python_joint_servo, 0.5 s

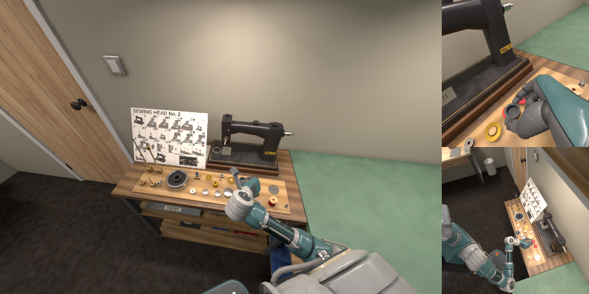R joints -4 36 -27 128 -25 -97 139, 449 -260 81, 72 1 -70, -2 -100 -3, 14, tips 15 27 124, 15 69 125, 7 44 64, -10 41 57, -22 41 52. Torso joints 728. Base. Head -21 44. Camera 128 -33 654, 68 -25 -69, -35 -94 0
arm.servo_j([-0.066, 0.626, -0.470, 2.236, -0.444, -1.693, 2.419])
arm.gripper.move(0.014)
arm.move_thumb(0.015, 0.027, 0.124)
arm.move_index(0.015, 0.069, 0.125)
arm.move_middle(0.007, 0.044, 0.064)
arm.move_ring(-0.010, 0.041, 0.057)
arm.move_little(-0.022, 0.041, 0.052)
torso.move(0.728)
base.move(0.000, 0.000, 0.000)
head.move(-0.360, 0.762)

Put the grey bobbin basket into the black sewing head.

arm.servo_j([0.335, 0.405, -0.512, 1.911, -0.431, -1.778, 2.316])
arm.gripper.move(0.000)
arm.move_thumb(0.016, 0.036, 0.122)
arm.move_index(0.016, 0.061, 0.124)
arm.move_middle(0.007, 0.045, 0.063)
arm.move_ring(-0.011, 0.043, 0.055)
arm.move_little(-0.022, 0.042, 0.051)
